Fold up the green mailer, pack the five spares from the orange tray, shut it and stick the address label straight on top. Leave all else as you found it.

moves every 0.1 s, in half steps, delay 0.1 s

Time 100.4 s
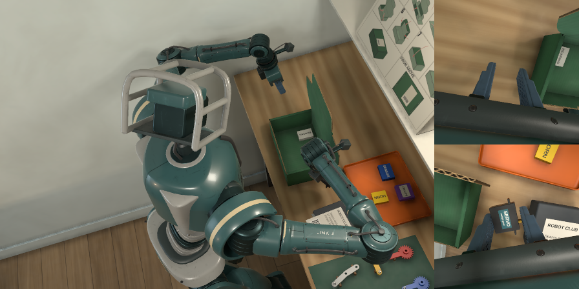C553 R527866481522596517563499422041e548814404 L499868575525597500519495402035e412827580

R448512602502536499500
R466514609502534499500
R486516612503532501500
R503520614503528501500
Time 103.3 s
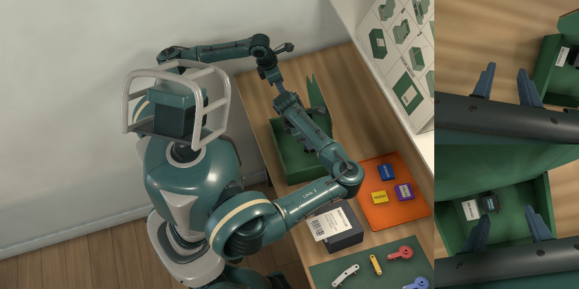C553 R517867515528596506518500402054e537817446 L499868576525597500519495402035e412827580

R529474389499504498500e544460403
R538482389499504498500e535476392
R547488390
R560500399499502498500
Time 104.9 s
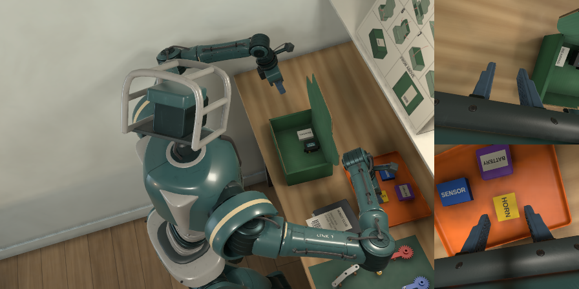C553 R564885475534594504513500401054e546820398 L499868575525597500519495402035e412826580

hold
R507514500500498500500
R515530503500496500500
R515536503
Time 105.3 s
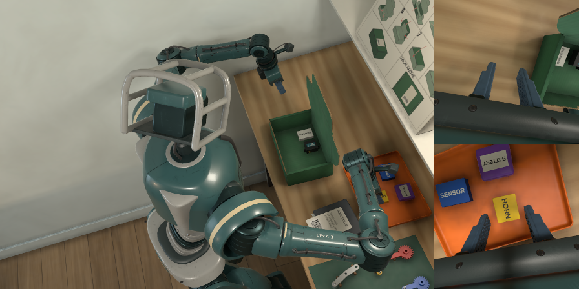C553 R566888475534594505514500401054e546821399 L499868575525597500519495402035e412826580

R513530502
R505518501
hold
R500500500
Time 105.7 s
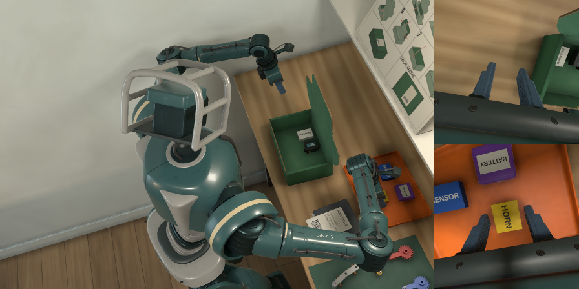C553 R568893476534594505515500401054e546823399 L499868576525597500519495402035e412826580

R500500500500500500473
hold
hold
hold
hold
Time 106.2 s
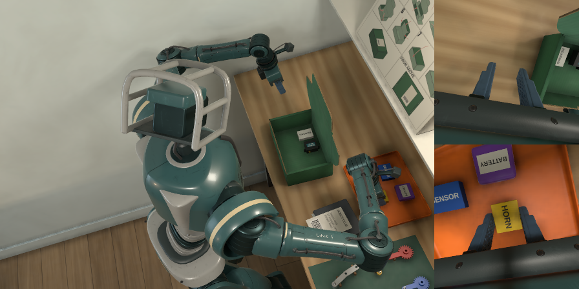C553 R568893476534594505515500401040e546823400 L499868576525597500519495402035e412826580

hold
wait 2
R495472499
R488444495
R474418487e507460480
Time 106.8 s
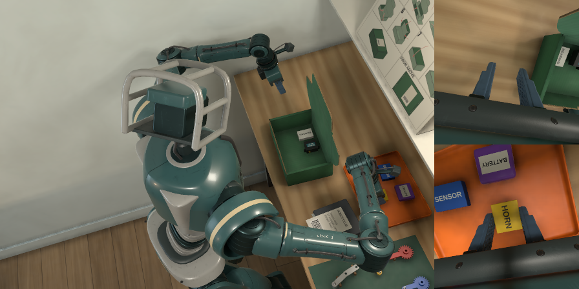C553 R566887475534594505515500401039e546821398 L500868576525597500519495402035e412826580

R458408478e506454474
R433410476
R413424481
R398442492498498501500
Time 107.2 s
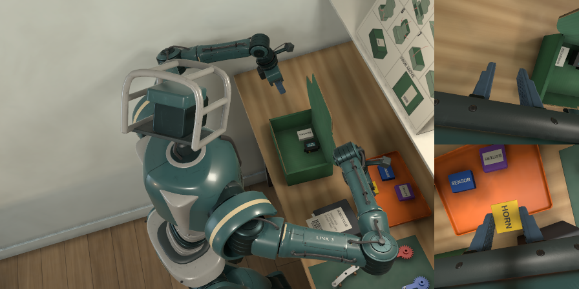C553 R555870471534594506515500401039e547814394 L499868575525597500519495402035e412826580

R391458507
R391476530e510496573
R398492556500498500500e505504605
R418510582e496514622
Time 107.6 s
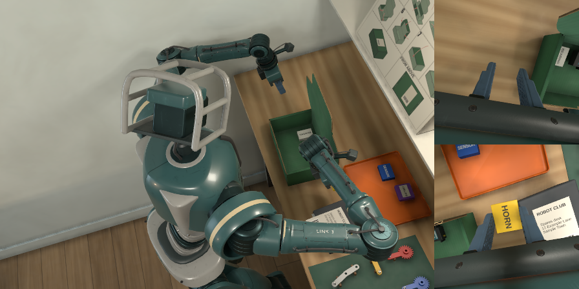C553 R533862474534594506516500401039e548812401 L499868575525597500519495402035e412826580

R441524598e485520622
R465534608500498500500e475518613
R481538612
R495542609
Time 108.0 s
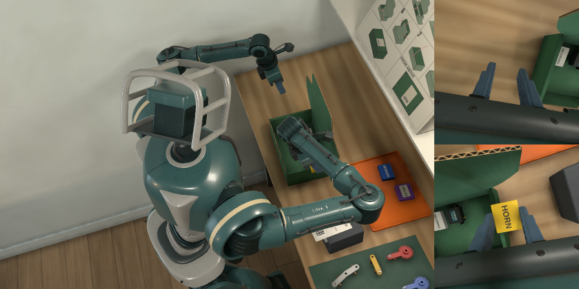C553 R521867496534594505517499401039e545815428 L499868576525597500519495402035e412826580

R504548599503498501500
R509562564
R508576526
R506576506e489532502
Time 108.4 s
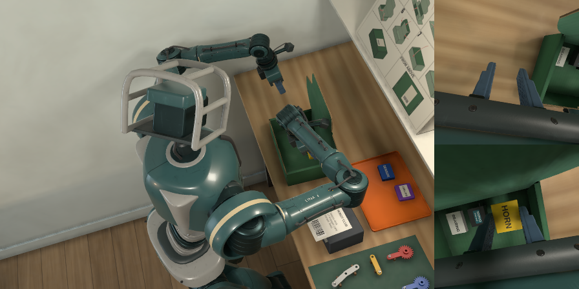C553 R521879513534594506518500402039e538821443 L499868576525597500519495402035e412826580

R505564501
R503548501
R500534500
R499520498
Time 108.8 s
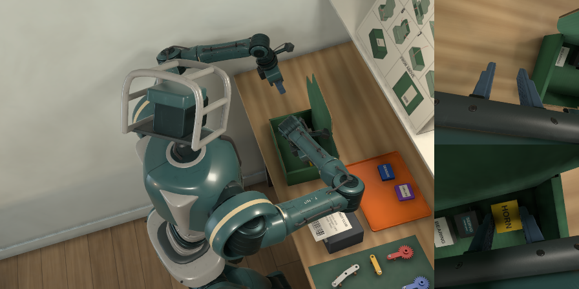C553 R522892514534594506518500402039e536827443 L500868576525597500519495402035e412826580

hold
hold
R500500500
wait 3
R500500500500500500510
R500500500500500500509
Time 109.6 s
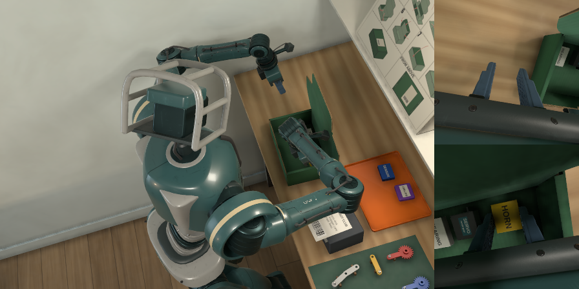C553 R522893514534594506518500402039e535828443 L499868576525597500519495402035e412826580

hold
hold
R498484501
R493444504
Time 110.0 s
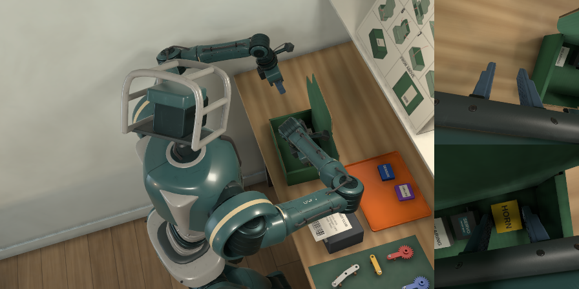C553 R522893514534594506518500402048e535828443 L499868576525597500519495402035e412826580

R487408505500500500521
R481396506e508450514
R474398499e506448515
R464402481498500501500e508446507
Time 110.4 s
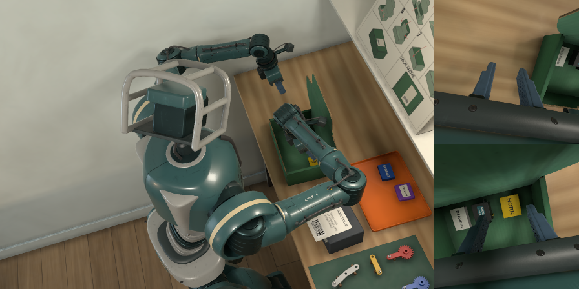C553 R518871514534594507518500402069e537818445 L499868576525597500519495402035e412826580

R467416454499502503500e520426486
R495444420499502503500e535428448
R526474397499502505500e544460408
R549498389497502506500e541490387
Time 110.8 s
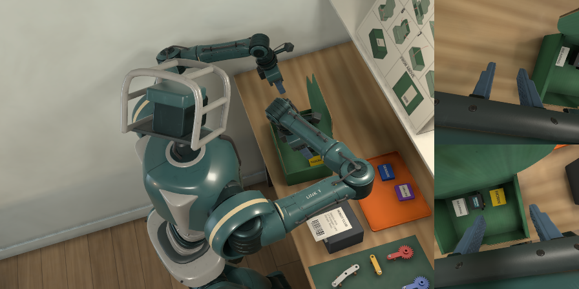C553 R516857499532595506517501402069e544805435 L499868576525597500519495402035e412826580

R561514393497502506500e532504375
R570526400499502505500e521508368
R577534405499502505500
R583538411499504505500
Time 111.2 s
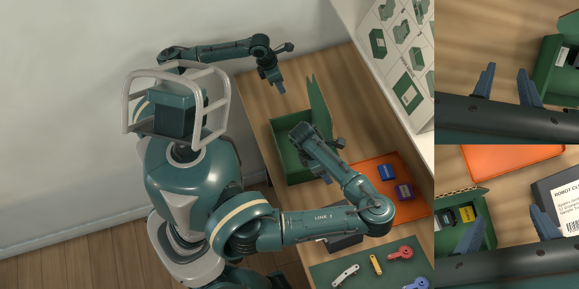C553 R529861480528596505517501401069e549806414 L499868576525597500519495402035e412827580

R586544421499504505500
R590548432498502504500
R597552449498502504500
R599554476499502505500
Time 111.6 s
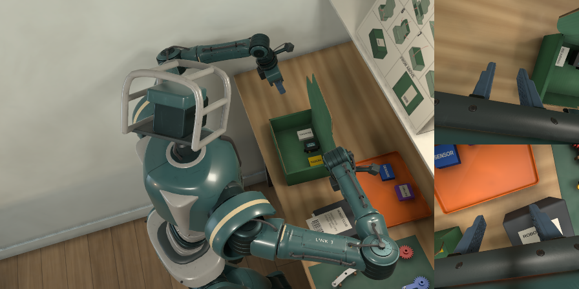C553 R548871464525597504515500401069e546810389 L499868575525597500519495402035e412827580

R596554507
R582548547499502503500
R566538582499502503500
R546524608
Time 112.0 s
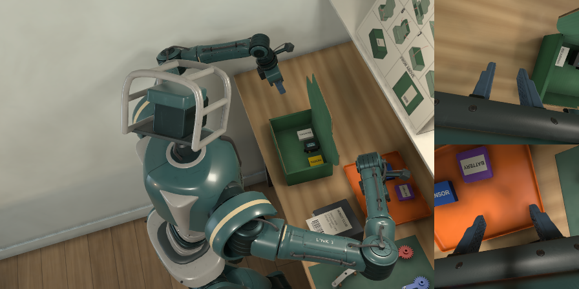C553 R568882468521598502513500401069e546814391 L499868575525597500519495402035e412827580

R528514620
R515508627e493508629
R507504609e487502614
R501500562502500499500
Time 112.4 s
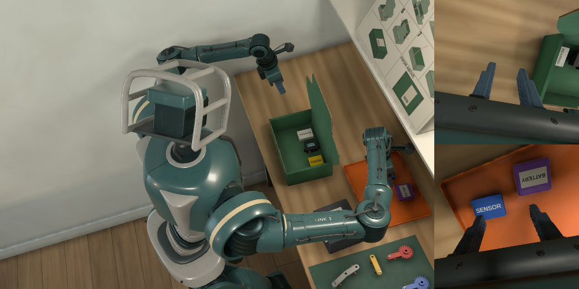C553 R574886496521598502513499401069e546818422 L500868576525597500519495402035e412826580

hold
R498498504
hold
R500504504
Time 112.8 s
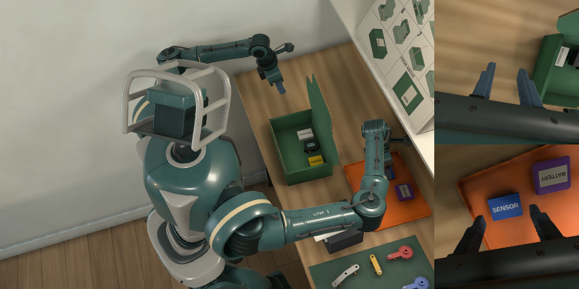C553 R574886498521598503513500401069e546818424 L500868575525597500519495402035e412826580

R505520504
R509532504
R509534504
R505526501
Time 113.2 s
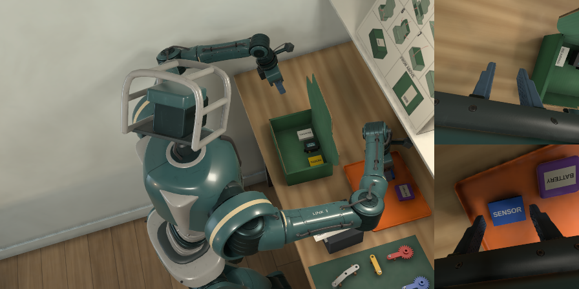C553 R575891499521598503513500401069e544821426 L500868576525597500519495402035e412827580

R502516499
hold
hold
R501498502500500500473
hold
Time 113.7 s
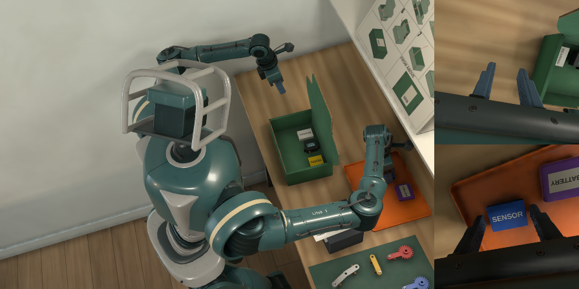C553 R576893499521598503513500401068e544822426 L499868576525597500519495402035e412826580

hold
hold
hold
hold
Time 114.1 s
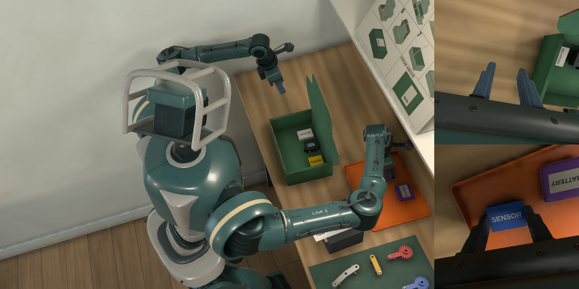C553 R576893499521598503513500401053e544822427 L499868576525597500519495402035e412826580

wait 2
R498474497
R495448487
R492434454
R490436418e521462407
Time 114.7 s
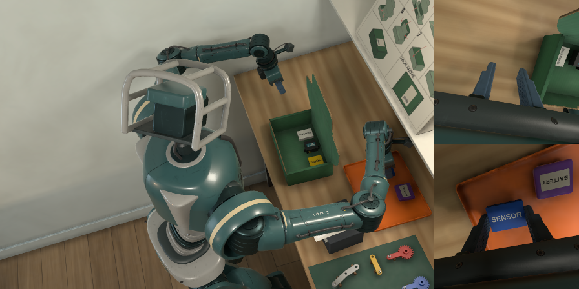C553 R575886496521598503513500401053e545819424 L499868576525597500519495402035e412826580

R483436402e514460393
R470436400499500503500e505464391
R452438408e496470401
R434442420498498501500e491472415
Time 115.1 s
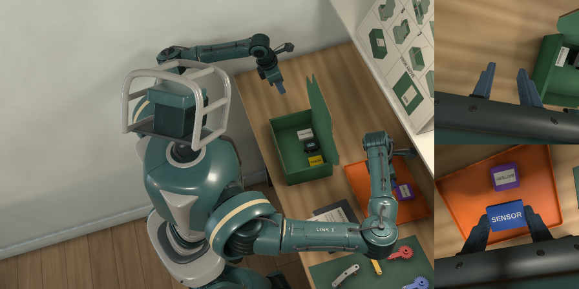C553 R570871476521598503513501401053e548811402 L500868575525597500519495402035e412826580

R413450444
R397462469498498501500
R390478501
R385490529499498503500
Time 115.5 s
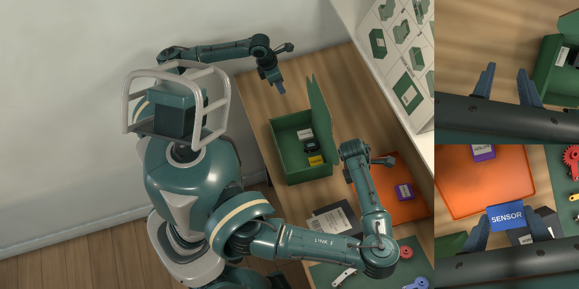C553 R548861466522598503515500401053e547807389 L499868575525597500519495402035e412827580

R389502552e514506580
R398508568500498500500e511504604
R408514581500496500500
R416516590
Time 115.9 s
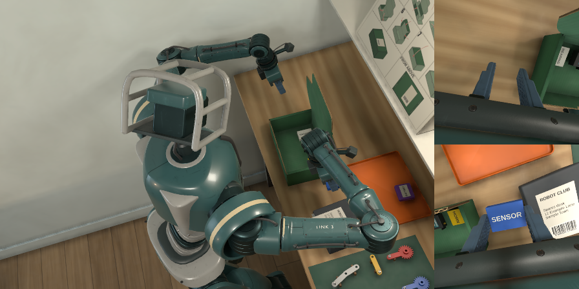C553 R528862477521598503516500401053e549807404 L499868575525597500519495402035e412827580

R424520597
R434522602
R444522608e458512616
R453522610e452508606
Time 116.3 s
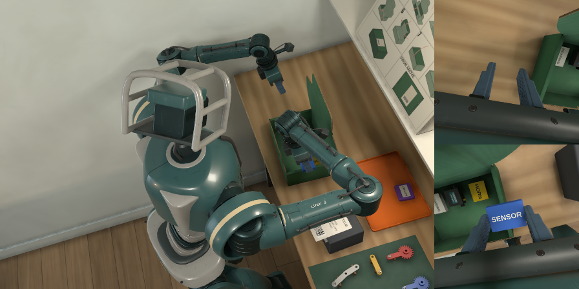C553 R512866499521598503517499401053e545812432 L500868576525597500519495402035e412827580

R462522614502498499500e446510595
R468524617e436510594
R476524615e434508582
R484530604503498501500e432514571
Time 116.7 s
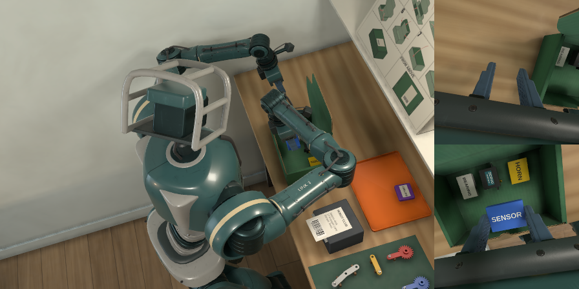C553 R503871523521598503517499402053e532814455 L499868576525597500519495402035e412826580

R493550568e450524545
R502570531e472532519
R508574509
R505566501
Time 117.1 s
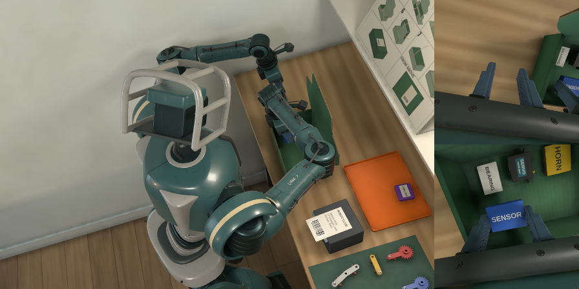C553 R501885536520598503518500402053e520820465 L500868575525597500519495402035e412827580

R504550500
R503534501
R502518499
hold
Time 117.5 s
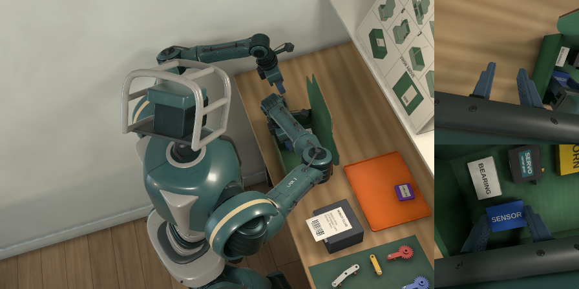C553 R502893536520598504518500402053e518825465 L500868576525597500519495402035e412826580

hold
R502502499500500500510
R502502499500500500509
hold
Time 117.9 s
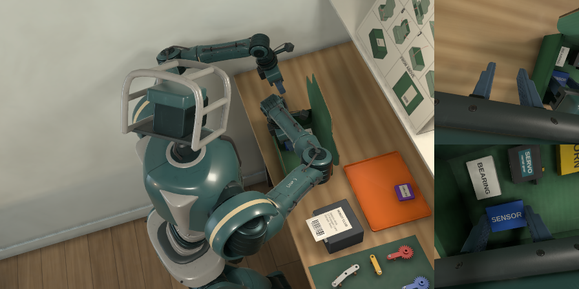C553 R502893536520598504518500402057e519825465 L499868576525597500519495402035e412826580

hold
R498492501
R496456498
R492418493500500500508e520456498
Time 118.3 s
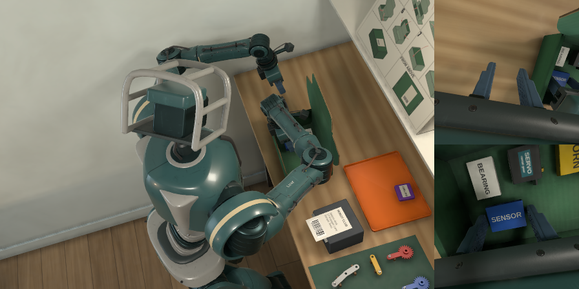C553 R501889535520598504518500402062e520823465 L499868576525597500519495402035e412827580

R487402489e519448501
R483408482e519452496
R486434451499502498500e533468477
R493464416
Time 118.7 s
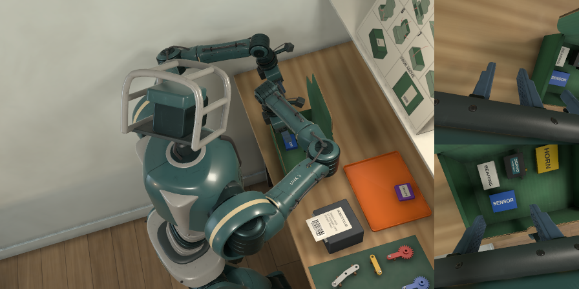C553 R499872532521598504518501402070e523815464 L499868576525597500519495402035e412826580

R514484395501502497500
R536490390500502496500
R549494389
R556496392498502497500e557488398
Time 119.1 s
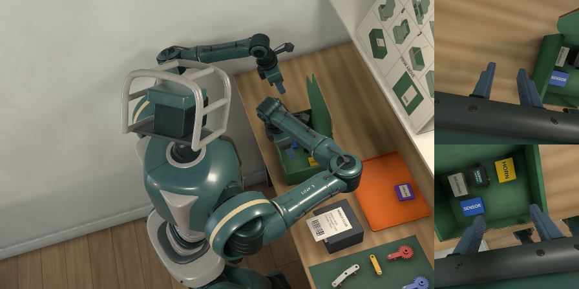C553 R503868510523597505517501401070e535813450 L500868575525597500519495402035e412827580

R561500393498502497500
R566500398498502497500
R571502399500502496500
R575504402
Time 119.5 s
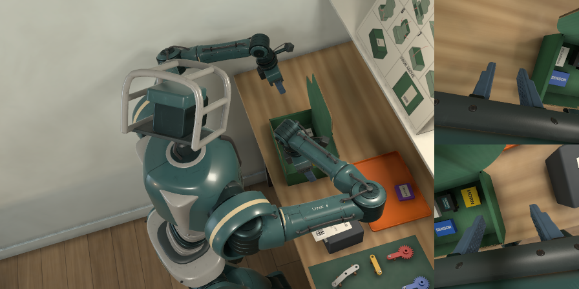C553 R517867487526596505516501401070e546811427 L499868576525597500519495402035e412826580

R578506407498502497500e509488375
R583508411498502497500e497486377
R589510419500502496500e487488381
R594514427500502496500e480492396
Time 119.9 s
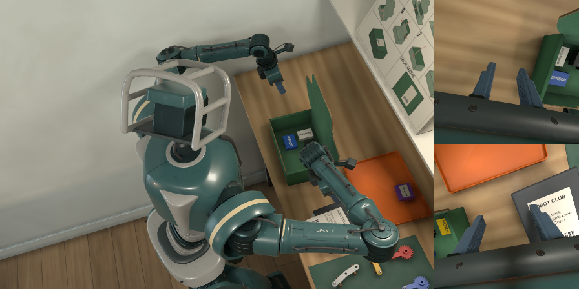C553 R535868468529596505515500401070e548809399 L499868576525597499519495402035e412826580

R602520444500502496500e479494420
R610524462500502496500
R610530490500500496500
R605534518500500496500
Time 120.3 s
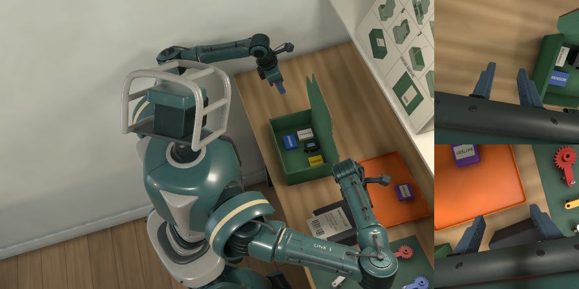C553 R557873457532595504514500401070e544808381 L499868575525597500519495402035e412827580

R592536548
R582538571
R570540586501500497500e517520598
R558536589e511518600
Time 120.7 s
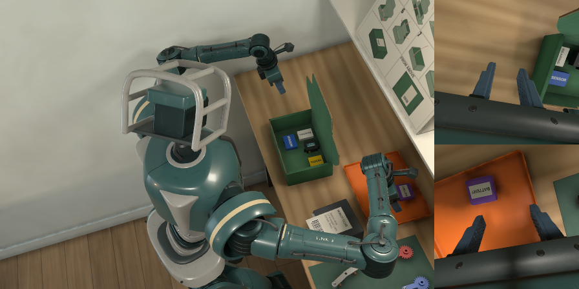C553 R577881468533594504514500401070e547812391 L499868576525597500519495402035e412827580

R532522560
hold
hold
hold
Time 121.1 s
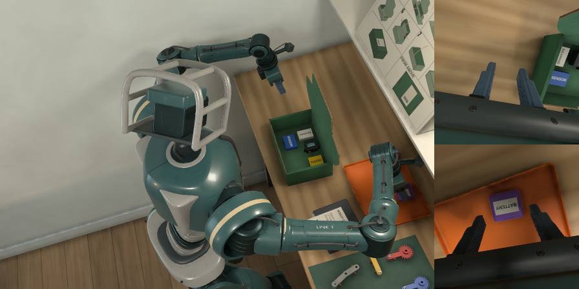C553 R583885478534594504514500401070e548814405 L499868575525597500519495402035e412827580

hold
hold
R499500503
hold
R499502503
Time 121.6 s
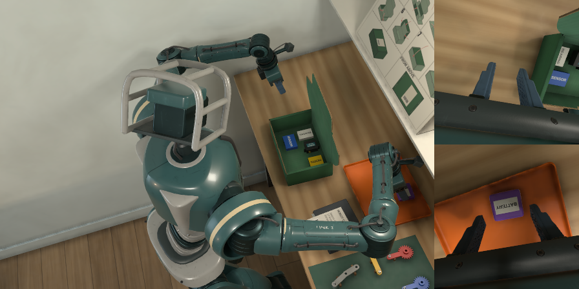C553 R583885478534594505514500401070e548814405 L499868575525597500519495402035e412827580

hold
hold
hold
R509514499500504500500
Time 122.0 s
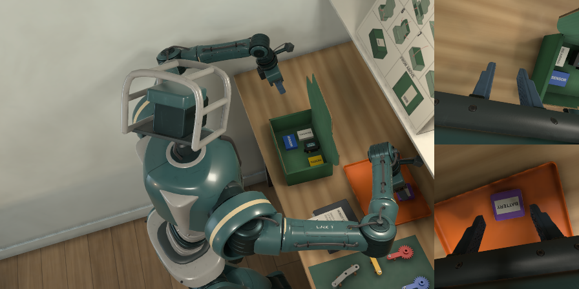C553 R583885479534594505514500401070e548815405 L499868576525597500519495402035e412827580

R519528501500506500500
R519534501500504500500
R514532501
R507520500
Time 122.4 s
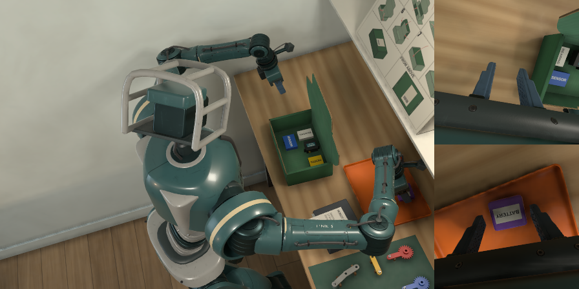C553 R587892479534594503511500401070e547818408 L499868576525597500519495402035e412827580

hold
hold
R499500498500500500473
hold
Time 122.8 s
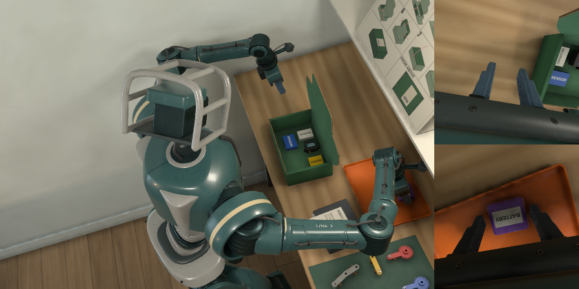C553 R587893479534594504511500401070e547819408 L499868576525597500519495402035e412827580

R500500500
hold
hold
hold
R493474500
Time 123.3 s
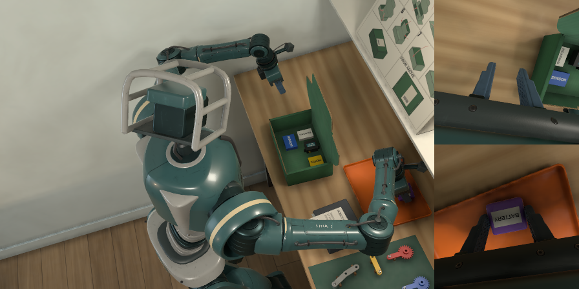C553 R587893479534594504511500401055e547819408 L499868576525597500519495402035e412827580

R481450495
R455438482e504464459
R427438466e501466446
R412438463e499468445
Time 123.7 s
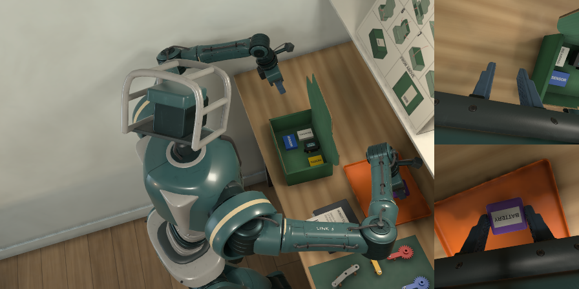C553 R580882476534594504511500401055e548814403 L500868576525597500519495402035e412826580

R405440467e496474454
R399444477e497478471
R394448487498498501500e500480488
R390452501e505482509
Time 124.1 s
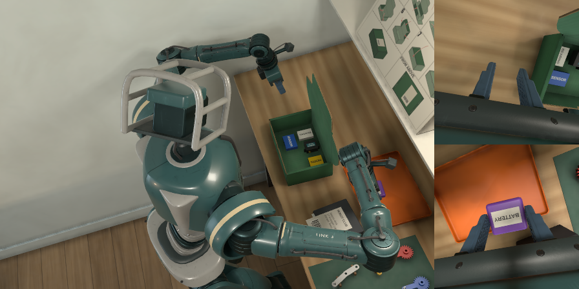C553 R559870470534594504511500401055e547808393 L499868575525597500519495402035e412826580

R388458514501498502500e507484535
R391468530500496500500
R394478545498496501500
R400488559498496501500
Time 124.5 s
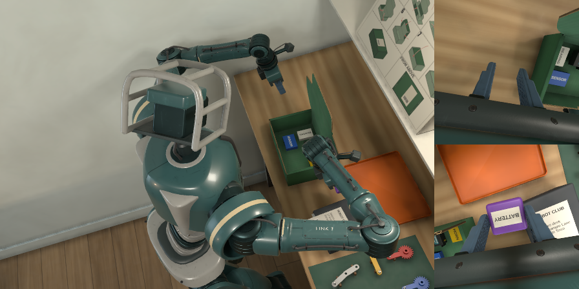C553 R532861475534594505514500401055e549805406 L500868575525597500519495402035e412827580

R406502573
R420514585503496501500e478510623
R431524593
R443534597
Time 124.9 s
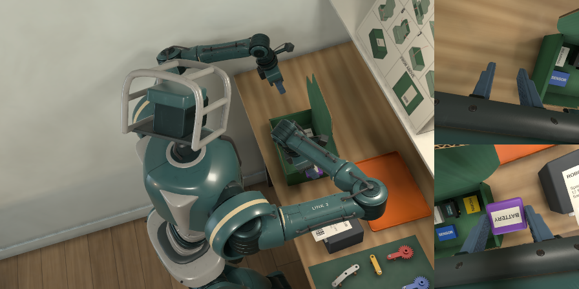C553 R516863490534594505516500401055e547807426 L499868576525597500519495402035e412827580

R453542599500498500500
R464550594500496500500
R474556584
R489568553e470532536
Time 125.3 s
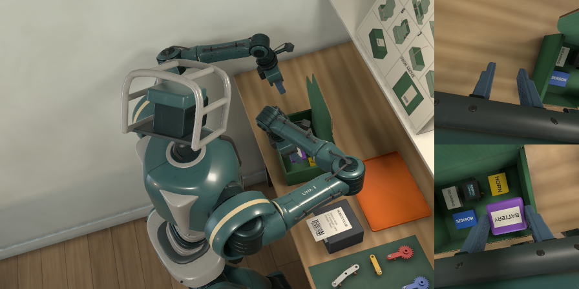C553 R506872510534594505517499402055e537813448 L499868576525597500519495402035e412827580

R500576521e484532512
R506572503e494532497
R504560500e494530497
R502546499e495522499
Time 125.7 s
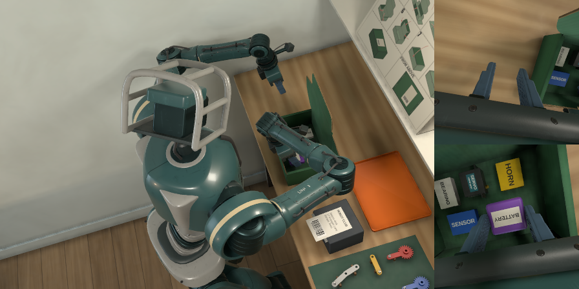C553 R505888515534594506518500402055e532820453 L500868575525597500519495402035e412826580

R502532499
R502516499
hold
hold
R500500500
